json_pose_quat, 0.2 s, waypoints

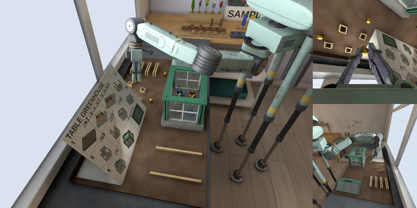R 783 -159 164, 13 21 -97, 11 97 22, 19. Base. Camera 939 649 750, -22 -69 -69, -95 33 -2
{"arm": {"position": [0.783, -0.159, 0.164], "rotation": [0.060, 0.061, 0.990, 0.110], "gripper": 0.019}, "base": [0.000, 0.000, 0.000]}

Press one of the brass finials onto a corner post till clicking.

{"arm": {"position": [0.705, -0.047, 0.224], "rotation": [0.050, 0.040, 0.992, 0.109], "gripper": 0.000}, "base": [0.000, 0.000, 0.001]}
